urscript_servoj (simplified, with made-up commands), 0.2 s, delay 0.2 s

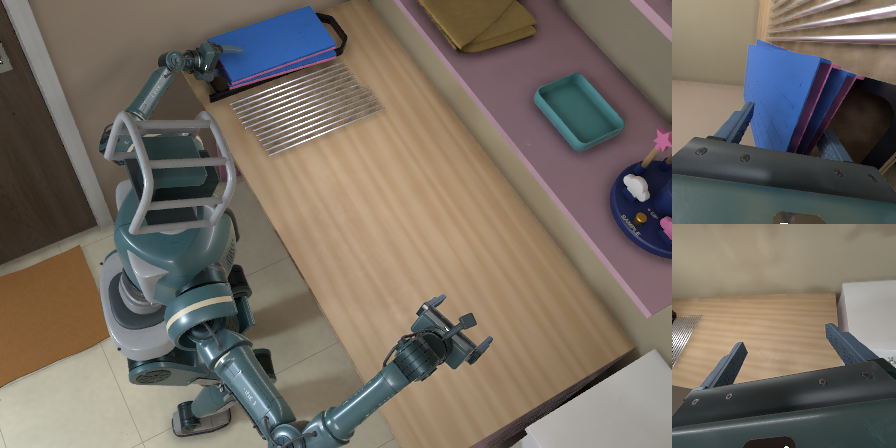R joints 111 75 -69 87 -76 77 -9, 514 -413 446, 74 36 -57, 44 -90 0, 110. L joints -29 37 59 88 -90 48 -140, 329 688 64, 90 17 -40, -40 -7 -91, 80. Torso joints 309. Base. Camera 8 -785 1728, 23 44 -87, 94 -32 8
right: servoj([1.9358, 1.3116, -1.2018, 1.5171, -1.3281, 1.3449, -0.1569])
right: rq_move(0)
left: servoj([-0.5091, 0.6480, 1.0250, 1.5286, -1.5762, 0.8390, -2.4480])
left: rq_move(70)
set_torso([0.309])
set_base([0.000, 0.000, 0.0000])

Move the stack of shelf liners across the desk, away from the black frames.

right: servoj([1.9353, 1.3126, -1.2019, 1.5169, -1.3273, 1.3444, -0.1580])
left: servoj([-0.3619, 0.5311, 1.0808, 1.4730, -1.3795, 0.8422, -2.7541])
